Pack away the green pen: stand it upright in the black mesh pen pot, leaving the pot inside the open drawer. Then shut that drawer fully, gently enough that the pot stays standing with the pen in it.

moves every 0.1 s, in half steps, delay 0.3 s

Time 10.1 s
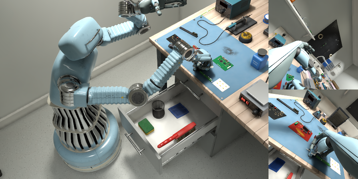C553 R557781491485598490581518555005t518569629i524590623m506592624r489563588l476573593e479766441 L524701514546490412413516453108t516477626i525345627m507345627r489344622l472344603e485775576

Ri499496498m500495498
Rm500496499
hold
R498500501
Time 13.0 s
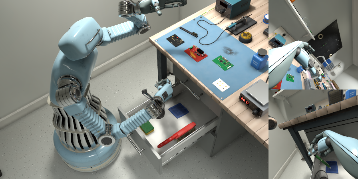C553 R505822498453552571583499556004t519572629i524591623m506592624r489563588l476573593e430831427 L524701514546490412413516453108t516477626i525345627m507345627r489344622l472344603e485775576

R506550513511504508500e496502502
R506526504e503498496
R503508501
hold
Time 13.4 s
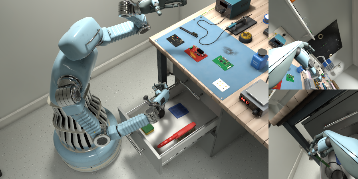C553 R502839508449533579585505553004t519572629i524591623m506592624r489563588l476573593e423834429 L524701514546490412413516453108t516477626i525345627m507345627r489344622l472344603e485775576

hold
R508508498495500503500
R516520496492498506500
R521532496491496509500
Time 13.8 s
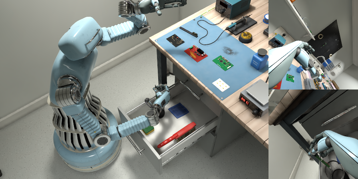C553 R503842508449530581585505552004t519572629i524591623m506592624r489563588l476573593e423834429 L524701514546490412413516453108t516477626i525345627m507345627r489344622l472344603e485775576

R521538498490498512500
R520542499493498513500
R518542500496496513500
R518542496496494511500e539482503
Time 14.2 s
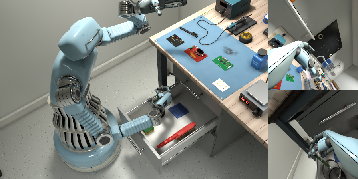C553 R506847508446531578584511553004t519572629i524591623m506592624r489563588l476573593e428833429 L524701514546490412413516453108t516477626i525345627m507345627r489344622l472344603e485775576

R516540492498494510500e541478497
R515538490502494508500e535480503
R512532492503496505500e533482513
R509526491504496503500e528484515
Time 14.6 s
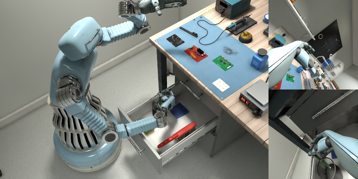C553 R510856507441529575581521555004t519572629i524591623m506592624r489563588l476573593e435829430 L524701514546490412413516453108t516477626i525345627m507345627r489344622l472344603e485775576

R506520490504496503500
R505518493504496503500
R504512496503496501500
R503508496
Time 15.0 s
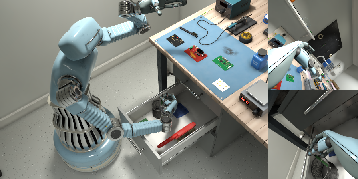C553 R513863505437524573577523559004t519572629i524591623m506592624r489563588l476573593e443825433 L524701514546490412413516453108t516477626i525345627m507345627r489344622l472344603e485774576

hold
R500500500500500500500
hold
hold
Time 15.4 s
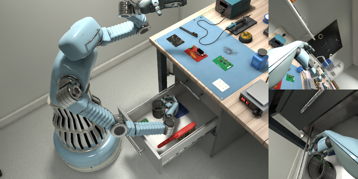C553 R513866504434522572575523562004t519572629i524591623m506592624r489563588l476573593e447822435 L524701514546490412413516453108t516477626i525345627m507345627r489344622l472344603e485775576

Rt500497501i500499500m500499500
Rt499491501i500499500m500499500
Rt499491501i500501500m500500499
Rt499491501i500501500m500501500
Rt499491500
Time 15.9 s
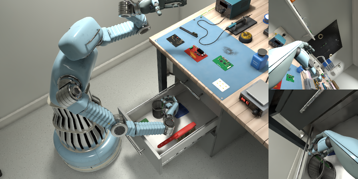C553 R513866504434521572575523562004t519571629i524591623m506592624r489563588l476573593e448822435 L524701514546490412413516453108t516477626i525345627m507345627r489344622l472344603e485775576

Rt499491500
Rt499491500
Rt499492499
hold
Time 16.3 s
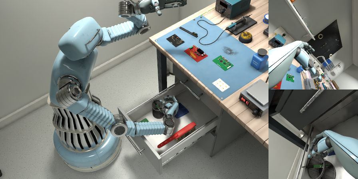C553 R513866504434522572575523562016t517559630i524592623m506592624r489563588l476573593e448822435 L524701514546490412413516453108t516477626i525345627m507345627r489344622l472344603e485775576

hold
R506480499t500515499i501522504m500516504r499535531l495527513
R515460495t500503499i501527505m500532504r498562534l494551515
R514446484498504496500t501489498i500533503m500539502r499563525l496557511
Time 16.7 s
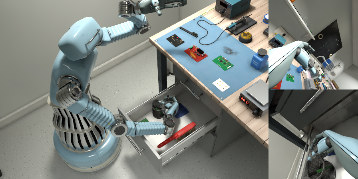C553 R513866504434522572575523562027t516549629i524592623m506592624r489563588l476573593e448822435 L524701514546490412413516453108t516477626i525345627m507345627r489344622l472344603e485775576

R503438470494510492500t500477499i500537501m500539500r500554506l501549501
R467450447492514488500t500476500i500535499r501532502l499536493
R436466429490518485500t500480498m500518498r501522498l502520492
R421474423490518485500i500509498m500511499r500511497l502506496
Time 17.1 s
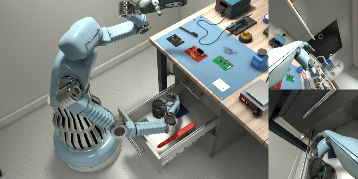C553 R516859503435523573576522561053t516552628i525620629m506623628r488619623l470621610e447822432 L524701514546490412413516453108t516477626i525345627m507345627r489344622l472344603e485775576

R418472425493514486500r500505498
R419472427496514487500t500498499
R419472427496514487500
R419470427496512487500
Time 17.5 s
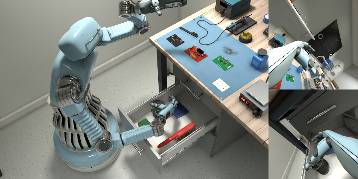C553 R506851489448536578586518548108t516524627i525654628m506653627r489654623l471656602e425830415 L524701514545490411413517453108t516477626i525345627m507345627r489344622l472344603e485775576

R420468428496510488500
R420466428496510488500
R420466428496512488500t500499500
R418470429498512487500
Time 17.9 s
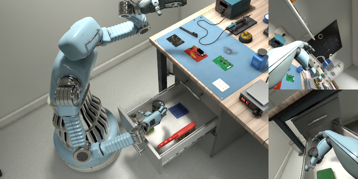C553 R489844473462545581592510537108t516523626i525655627m506655627r489656622l472656603e399830404 L524701514546490412413517453108t516477626i525345627m507345627r489344622l472344603e485775576

R418474429498512487500
R415480428496514488500
R415488428496516487500
R416508430496518487500
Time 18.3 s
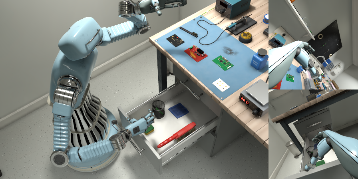C553 R472837458475550583596502528108t516523626i525655627m506655627r489656622l472656603e374823399 L524701514546490412413517453108t516477626i525345627m507345627r489344622l472344603e485775576

R419532435495520489500
R433562451494522492500
R449586465492522493500
R471596483492518493500
